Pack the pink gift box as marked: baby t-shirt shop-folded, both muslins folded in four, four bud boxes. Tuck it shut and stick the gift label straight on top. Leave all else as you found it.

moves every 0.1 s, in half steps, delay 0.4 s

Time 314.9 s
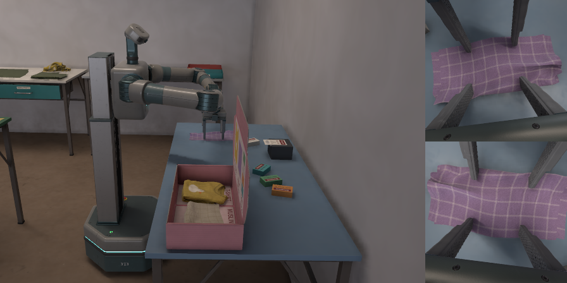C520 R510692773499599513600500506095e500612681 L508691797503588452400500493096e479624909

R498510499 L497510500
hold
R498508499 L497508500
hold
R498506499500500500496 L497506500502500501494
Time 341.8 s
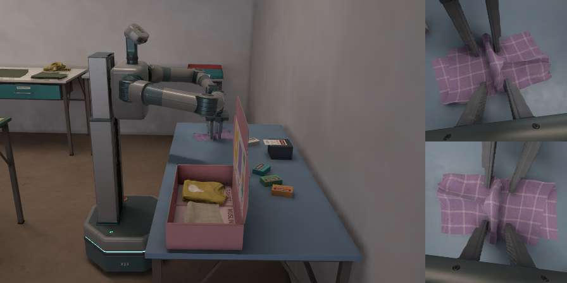C520 R513692776497598521599500515038e499617679 L508692796503587451400500493041e478625909

L497504500
R497504500500500500500
R496504499500500500507 L497504500502500501505
hold
hold
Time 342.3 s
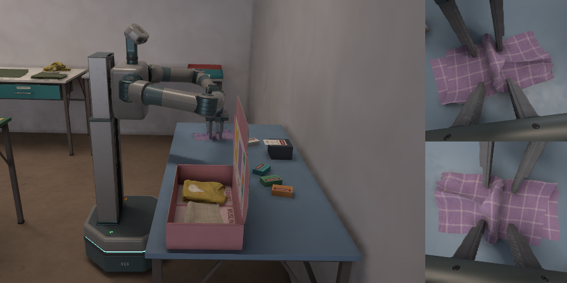C520 R513692776497598521599500515048e499617679 L508692796504587451400501493045e478625909

hold
R497504498500500500506 L499504502502500501504
hold
hold
L498504499
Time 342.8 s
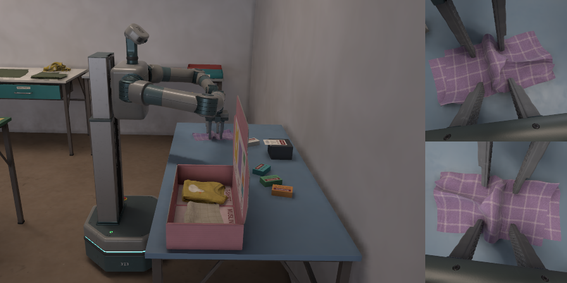C520 R512692776497598521599500515055e499617679 L508692796504587452400500493050e478625909

R497504500500500500506 L498504499500500500505
R496504499
hold
hold
R497506498501500498506 L497504500502500501505
hold
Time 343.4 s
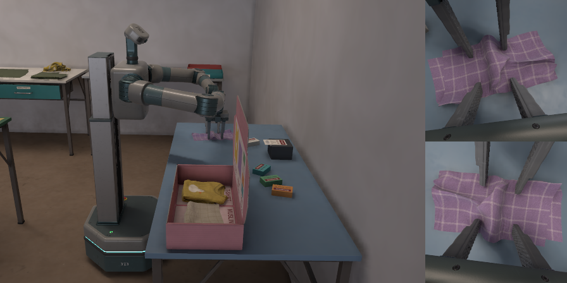C520 R512692776497598521599500515066e499617679 L508692796503588452400500494059e479625909

R497504498
hold
R496504499498500499507 L497504500500500500505
hold
hold
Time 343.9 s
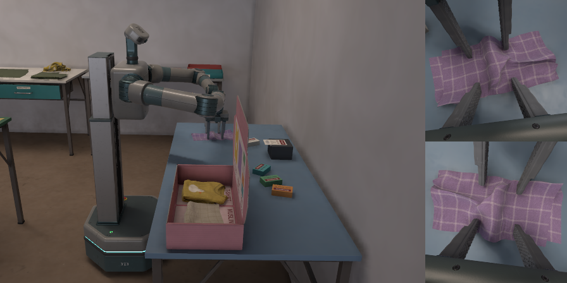C520 R512692776497598521599500515072e498617679 L508692796503588452400500494064e479625909

hold
R497504498500498500506 L497504500502500501504
hold
hold
R496504499
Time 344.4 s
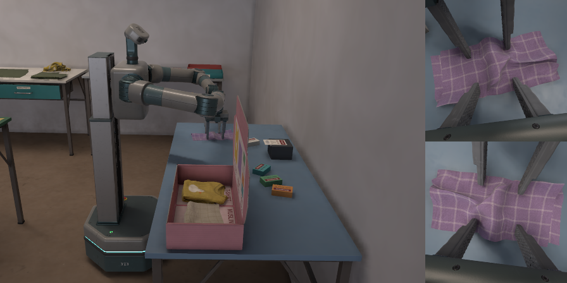C520 R512692776497598521599500515079e499617679 L508692796504587451400501494068e478625909

R496504499500500497506 L498504499500500500505
hold
L497504500
R497506498500500500500
R497504498500500500506 L497504500502500501505
hold
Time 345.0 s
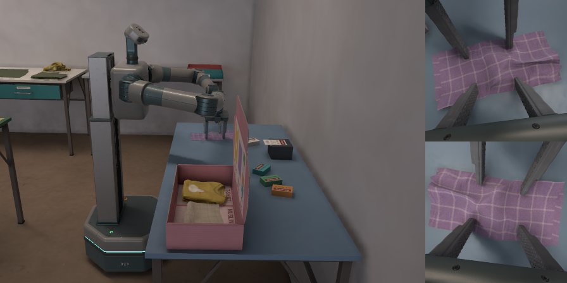C520 R512692776497598521599500515090e498617679 L508692796503587452400500494076e479625909

R496504499
hold
R496504499501500498507 L497504500500500500505
hold
hold
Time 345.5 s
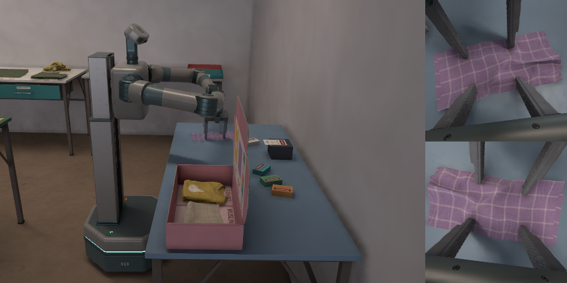C520 R512692776497598521599500515096e498617679 L509692797503587452400500494081e479625909

hold
hold
L497506500
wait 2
R497502498498502499497 L497502500502500501503
R497498498 L497498500502500501506
R496490499498506499500 L498490499
R496482499500508500496 L498482499502498501504
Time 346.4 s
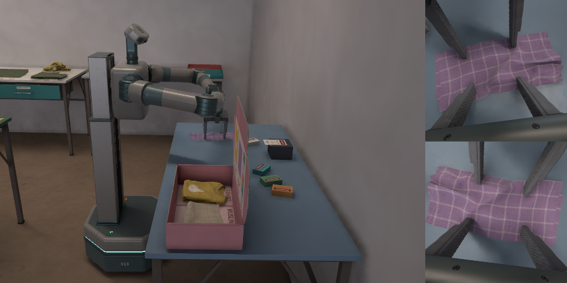C520 R512692776497598521599500515103e498617678 L509692797503587451400500494085e478625909

R494472501500510500500 L498474499
R494470498500512500500 L496470499
R496476499498510499500 L497476500
R496484499 L498482499
R497490500
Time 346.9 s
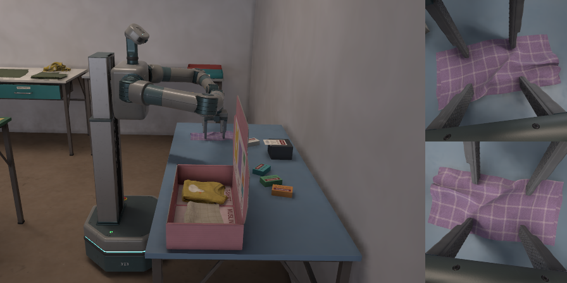C520 R511691776497598521599500512096e498616678 L509690797503588452400500493095e479625909

L498494499
hold
hold
hold
R500498497 L498498499
